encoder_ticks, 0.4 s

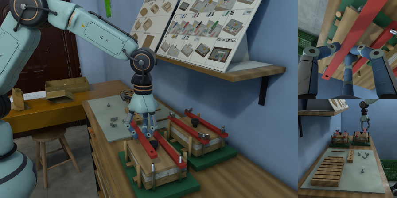R joints 47 27 90 6 61 -27, 346 -376 151, -5 3 -100, 92 -38 -6, 19, tips 0 -24 147, 10 9 144, -11 9 144. Torso joints 268. Base. Camera -61 -865 513, 63 69 -35, 73 -68 -4
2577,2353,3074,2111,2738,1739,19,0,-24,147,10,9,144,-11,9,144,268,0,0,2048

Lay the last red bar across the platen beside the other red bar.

2606,2371,3061,2103,2744,1711,4,0,-16,143,7,4,142,-8,4,142,268,0,0,2048
